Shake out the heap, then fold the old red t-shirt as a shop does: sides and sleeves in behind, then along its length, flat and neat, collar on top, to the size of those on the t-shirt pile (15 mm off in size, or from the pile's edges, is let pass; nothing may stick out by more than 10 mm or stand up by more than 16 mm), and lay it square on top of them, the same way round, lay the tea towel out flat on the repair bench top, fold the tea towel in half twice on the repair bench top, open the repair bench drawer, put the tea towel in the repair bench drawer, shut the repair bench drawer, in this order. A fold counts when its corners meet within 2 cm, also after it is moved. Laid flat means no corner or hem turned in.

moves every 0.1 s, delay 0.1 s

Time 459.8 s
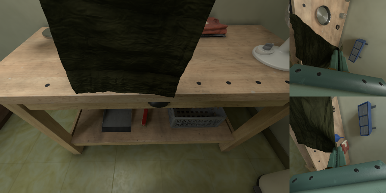C550 R524490318492560580500420560002e597482267 L464490317504560580500420560002e398492276 E500550

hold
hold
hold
R500507499498500500500 L500508499498500500500
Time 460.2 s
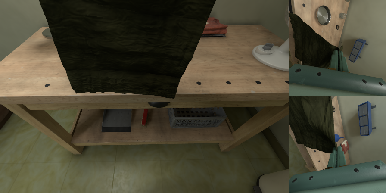C550 R524490318492560580500420560002e597482267 L464490317504560580500420560002e398492276 E500550

R501515499497500499500 L501517499496500500500
R502523499495500499500 L502526499495500500500
R502529499492501499500 L502533499493500501500
R502532499491501499500 L502536499492500501500
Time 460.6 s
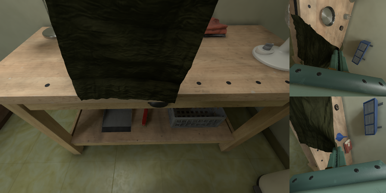C550 R525498317493565576500424565002e598484268 L464499317504564576500424565002e397494277 E500550

R502532499492500499500 L501535500491500500500e498514509
R502531499492500498500 L501534500491500500500e499515510
R502531500492501498500 L502533500492500501500
R501531502491501499500 L501533501491500501500
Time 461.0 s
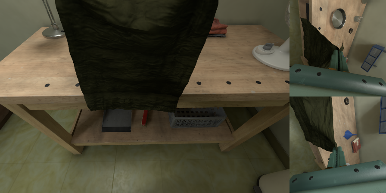C550 R526512318495574567499433574002e599488272 L465514317503574567500433574002e395500281 E500550

R501531503491500499500 L501532503490500500500
R501531507490500499500 L501531506490500500500
R501530511490501498500 L501530509491500500500
R501530514490501498500 L501530513491499501500e504522514
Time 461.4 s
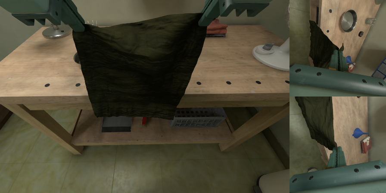C550 R526526320497583556498444583002e599494277 L465528319503583556500444583002e395506284 E500550

R500530517491500498500e497508509 L501530515490499501500e505523514
R501530519491500499500e494514514 L501529517490500500500
R501528520490501499500e493519518 L501528518491500500500
R501529521490501499500 L501527518491500500500
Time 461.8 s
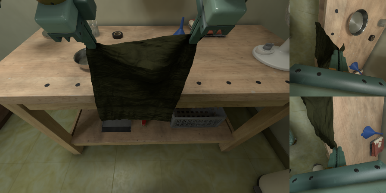C550 R527539328500590543498457590002e596499283 L466542327502590543500457590002e397516290 E500550

R501528521491501498500 L500526518491500500500
R501527520492501498500 L500526518491500501500
R501526519492500499500 L500525518492499501500
R501526519493500499500 L500524518493499500500
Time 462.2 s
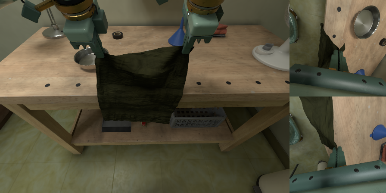C550 R527551338503595530498470595002e592506290 L466554335501595530500470595002e400524294 E500550

R501525520494501499500 L501524518494500500500
R500524520495501499500 L500523519495500500500
R501524521495500499500 L500523520495500500500
R501524522495500499500 L500523521494500500500
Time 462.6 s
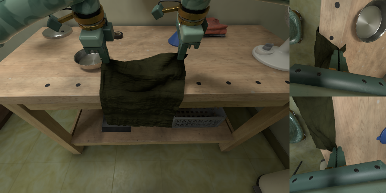C550 R527562347504598520499480598002e586512295 L466565344501598521500479598002e405532298 E500550

R500524522495500499500 L500522522494500500500e517518508
R501523522495500499500 L500521523495499500500
R501522523494501499500 L500521523495499500500
R501521524494501499500 L500520524495500501500
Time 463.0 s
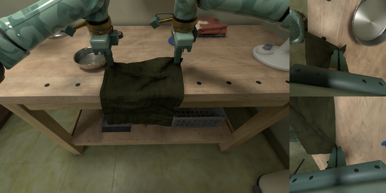C550 R527573357506599512499489599002e578518300 L466574353501599511499489599002e412539301 E500550

R500521523495500499500 L500519523495500501500
R500517520497500499500 L500515519496500500500
R501511514498500499500 L500510513498500500500
R500504506499500500500 L500504506
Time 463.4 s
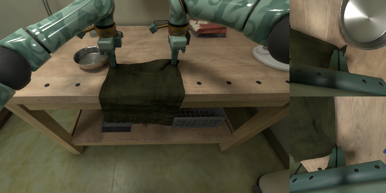C550 R527581366507600504499496600002e565525303 L466582362500600503500497600002e423542303 E500550

L501500502
hold
hold
hold
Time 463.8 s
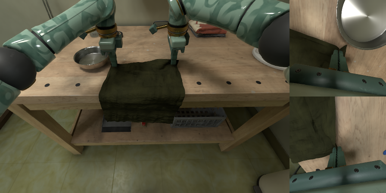C550 R527582368507600503499497600002e562526304 L466583364500600503499497600002e425543304 E500550

hold
hold
L500498500
hold
hold
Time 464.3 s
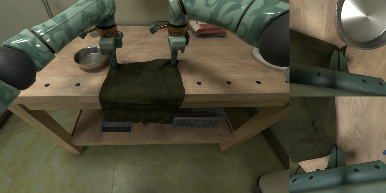C550 R527582367507600503499497600002e562526304 L466583364500600503499497600002e425542304 E500550

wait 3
R495501503 L495501496499500500500
R491502506 L491503494
R493502505500500499500 L493503495
hold
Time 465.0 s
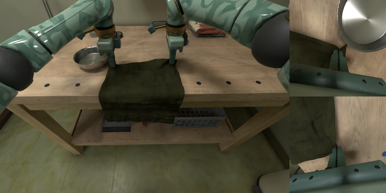C550 R525583369507600503499497600002e558527304 L464584363500600503499497600002e423543303 E500550

hold
R500499499
hold
hold
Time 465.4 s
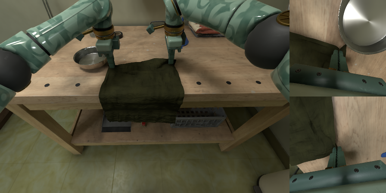C550 R525583370507600503499497600002e556528304 L464584362500600503499497600002e422543303 E500550

hold
R499499499
hold
hold
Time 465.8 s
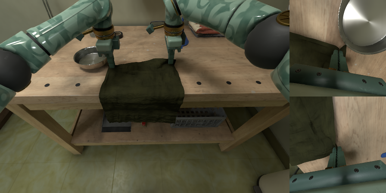C550 R524583369507600503499497600002e556528304 L464584362500600503499497600002e422543303 E500550

hold
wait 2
B501500500
B502500500
B504500500
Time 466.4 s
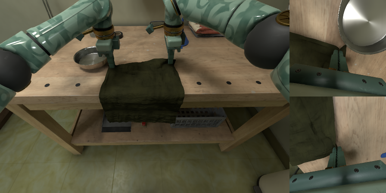C550 R524583369507600503499497600002e556528304 L464584362500600503499497600002e422543303 E500550

B505500500
B506500500
B508500500
B510500500
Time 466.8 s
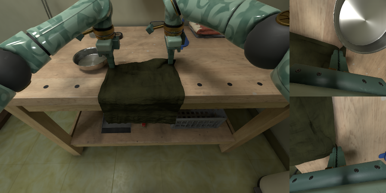C550 R524583369507600503499497600002e556528304 L464584362500600503499497600002e422543303 E500550

R500500500499500500500 B511500500
B512500500
B513500500
B513500500
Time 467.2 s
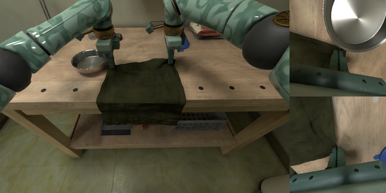C550 R524583369507600503499498600002e555528304 L464584362500600503499497600002e422543302 E500550

B514500500
B516500500
B517500500
B517500500
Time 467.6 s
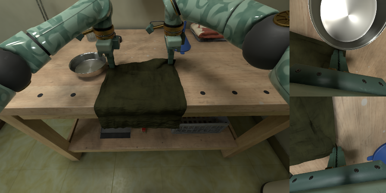C550 R524583370507600503499497600002e555528303 L464584362500600503499497600002e422543302 E500550

B517500500
B518501500
B518501500
B518500500
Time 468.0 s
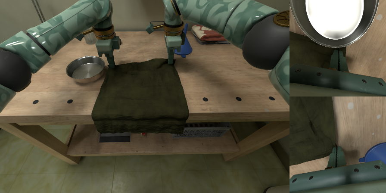C550 R524583370507600503499497600002e555528303 L464584362500600503499497600002e422543302 E500550

B518500500
B518500500
B517500500
B517500500
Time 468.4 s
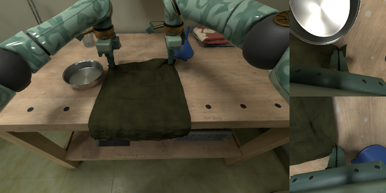C550 R524583369507600503499498600002e555528303 L464584362500600503499497600002e422543302 E500550

B516500499
B516500499
B515500500
B514500500
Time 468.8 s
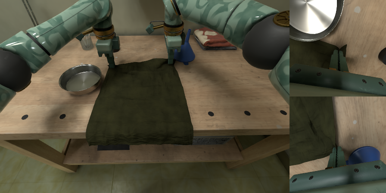C550 R524583369507600503499497600002e555528303 L464584362500600503499497600002e422543302 E500550

B513500500
B512500500
B511500500
B510500500
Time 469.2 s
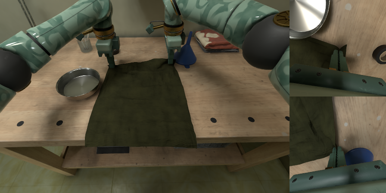C550 R524583369507600503499498600002e555528304 L464584362500600503499497600002e422543302 E500550

B509500500
B507500500
B505500500
B504500500
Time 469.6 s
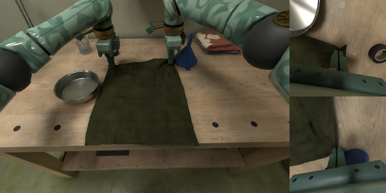C550 R524583369507600502499498600002e555528304 L464584362500600502499498600002e422543303 E500550

hold
B501500500
hold
hold
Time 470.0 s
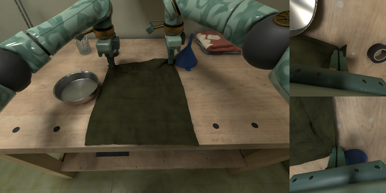C550 R524583369507600503499498600002e555528304 L464584362500600503499497600002e422543303 E500550

hold
R499500502501500501500 L498500502499500500500
R497501504503500501500 L497501504
R497502505503500501500 L497502505499500500500
R498502504503500501500 L497502504499500500500
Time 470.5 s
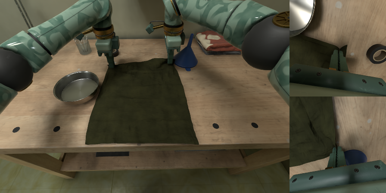C550 R524583371506600505499496600002e555528304 L463584363500600502500498600002e423543303 E500550

R498503504 L498503504499500500500
R498503504501500501500 L498504504
R498504504 L498505504
R498504503 L498504503
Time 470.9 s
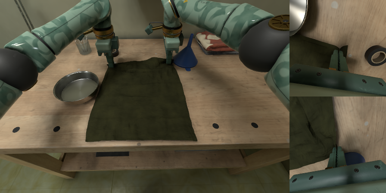C550 R523585373505600507499493600002e554530304 L462586366500600500499500600002e426543304 E500550

R499503501501500500500 L499503501
L500501500
R501500500500500500500
hold
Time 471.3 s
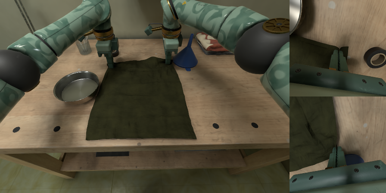C550 R522586374505600508499492600002e553531305 L462587367500600500499500600002e427544304 E500550

R500501499
hold
hold
hold
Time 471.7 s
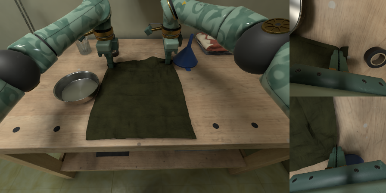C550 R522586374505600508499492600002e553531305 L462587367500600500499500600002e427544304 E500550

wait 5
R501500499 L500500500
hold
L501500499
hold
hold
L500500500
hold
R500500499
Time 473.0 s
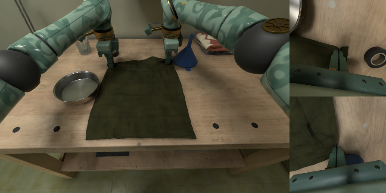C550 R522586374505600508499492600002e553531305 L462588367500600500499500600002e427544304 E500550

hold
hold
L500500499
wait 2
R501499500 L500500500
R501499501500500500510 L500500500500500500510
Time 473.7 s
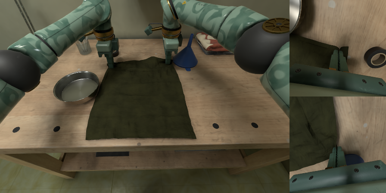C550 R522586374505600508499492600002e553531305 L462588367500600500499500600002e427544304 E500550

R500500501500500500506 L500500501500500500506
R500499501 L499500502
R501498502500500500505 L499499501500500500503
R501498502500500500508 L500499501500499500508
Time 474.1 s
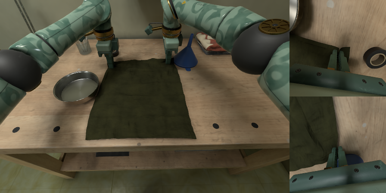C550 R522586374505600508499492600006e552531304 L462588367500600500499500600007e427544304 E500550

R500499503501500500500 L499499502
R501499504502500500504 L499499502500500500505
R502499504502500500500 L499499503
R502499504502500500503 L499499503500500500505
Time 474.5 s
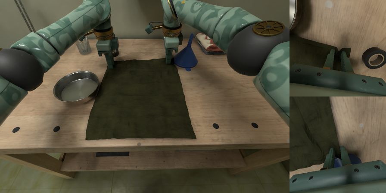C550 R523585376505599509499491600018e549531304 L461588368500600500499500600020e429544304 E500550

R501499504503499501500 L499499503
R500499505503499501500 L499499502
R501498506504500500500 L500499501
R500499506505500500500 L500499501
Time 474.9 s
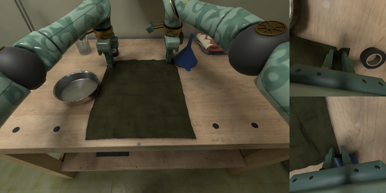C550 R523585378504599513499487599021e550531304 L461588370500600500499500600025e431543304 E500550

R501498507505500500500 L500498501
R501498508505500500500 L501497500500500500503
R500499507505500500500 L500497500
R500499506505500501500 L500497500
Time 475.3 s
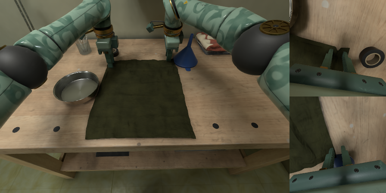C550 R524585382504598521499479598021e552531304 L461587370500600500499500600028e432542305 E500550

R500498505505500501500 L500497500
R500497502504500500503 L500496499
R500494500 L500493499
R500491500 L500491500
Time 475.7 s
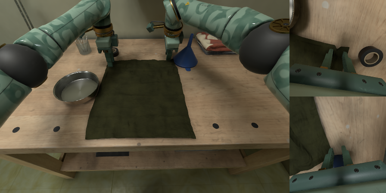C550 R524584383504596527499473596024e556531305 L461586370500600500499500600028e432541305 E500550

R499488499 L500488500
R499485498 L500486500
R499482496 L500484499
R500481496 L501483499500500500503
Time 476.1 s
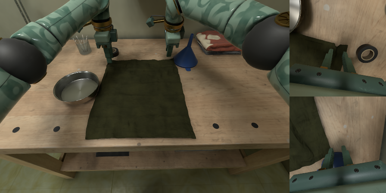C550 R523580383503596527499473596024e555528304 L461581371500600500499500600028e433539305 E500550

R500483496 L500485500
R499487497 L501489500
R499493498 L500494499
hold
